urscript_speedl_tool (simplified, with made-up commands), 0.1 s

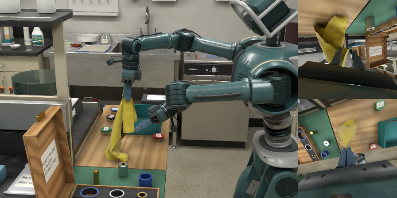R -80 498 1457, -8 100 -1, 9 2 100, 2. L -43 621 1427, -85 44 -28, 15 -32 -94, 32. Base. Camera 760, 0 33 94, 100 -1 0

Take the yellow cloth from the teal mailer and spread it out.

right: speedl(in_tool([0.000, 0.000, 0.000, 0.00, 0.00, 0.00]), a=5)
right: rq_move(255)
left: speedl(in_tool([-0.035, 0.006, 0.060, 0.00, 0.00, 0.00]), a=5)
left: rq_move(182)
set_base([0.000, 0.000, 0.00])
